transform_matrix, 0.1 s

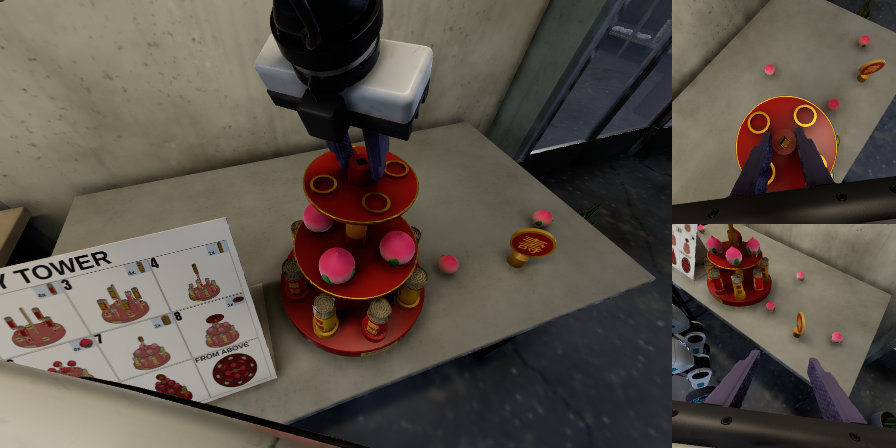R 388 -511 293, 35 61 -72, 87 -50 0, 70. L 433 42 322, 44 -12 -89, -26 -96 0, 33. Base. Head 12 50. Camera 145 16 543, 63 13 -77, 21 -98 0
right matrix: 0.358 0.867 0.346 0.388 0.620 -0.498 0.606 -0.511 0.698 -0.002 -0.716 0.293; gripper: 0.070
left matrix: 0.859 -0.263 0.439 0.433 -0.235 -0.965 -0.118 0.042 0.454 -0.002 -0.891 0.322; gripper: 0.033
base: 0.000 0.000 0.000
head: 0.209 0.873

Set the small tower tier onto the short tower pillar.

right matrix: 0.357 0.867 0.346 0.388 0.620 -0.498 0.606 -0.511 0.698 -0.002 -0.716 0.293
left matrix: 0.860 -0.262 0.438 0.432 -0.234 -0.965 -0.118 0.042 0.454 -0.002 -0.891 0.313; gripper: 0.000
